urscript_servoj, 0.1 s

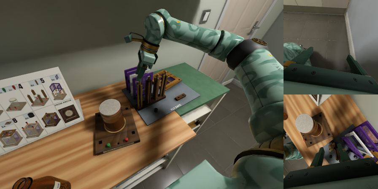R joints 101 50 -81 97 -110 100 -52, 532 -212 1066, 12 31 -94, 93 -36 0, 43. L joints -5 26 -55 40 70 -64 17, -97 336 468, -71 -1 -71, 12 98 -13, 110. Torso joints 311. Base. Head -27 44. Camera 150 -37 1350, 64 -32 -70, -45 -89 0
servoj([1.7592, 0.8760, -1.4052, 1.6884, -1.9278, 1.7435, -0.9149]) # right
rq_move(154) # right
servoj([-0.0882, 0.4464, -0.9552, 0.7016, 1.2203, -1.1118, 0.3010]) # left
rq_move(0) # left
set_torso([0.311])
set_base([0.000, 0.000, 0.0000])
set_head([-0.4649, 0.7725])

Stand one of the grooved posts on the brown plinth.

servoj([1.7466, 0.8772, -1.4061, 1.6874, -1.9321, 1.7303, -0.9056]) # right
set_base([0.000, 0.000, -0.0001])
